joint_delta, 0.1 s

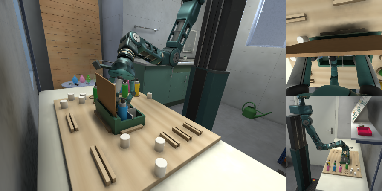R joints -26 18 92 34 -69 130, 494 279 954, 17 16 -97, -26 -94 -20, 29, tips 0 -23 151, 20 11 152, -20 12 152. Torso joints 790. Base. Camera 536 728 1158, -27 -89 -35, -96 27 8

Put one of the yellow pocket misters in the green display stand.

R500500497500502499502t500499500i501501500m499501500
